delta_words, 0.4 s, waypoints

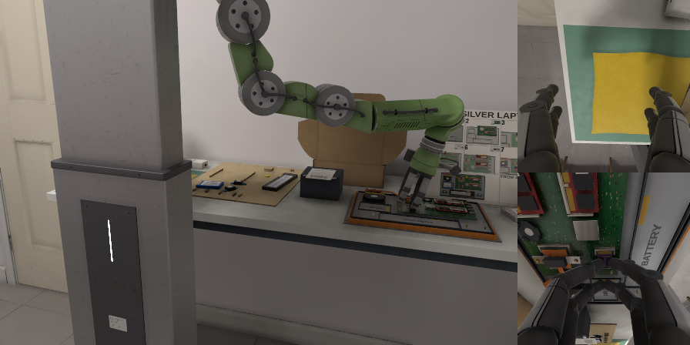R 410 374 1095, -27 96 10, -30 2 -95, 6, tips 17 -7 146, 18 15 145, -18 6 145, -18 -5 146. L -476 286 1495, 0 100 0, 96 0 -29, 126, tips 18 74 147, 18 -74 147, -18 -74 147, -18 74 147. Base. Camera 1220, 0 26 96, 100 -1 0

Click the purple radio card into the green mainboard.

R up 3 tipleft 1 close 6t501508497i500485495m500489495r500511495 L right 2 up 1 tipaway 0 B500500500
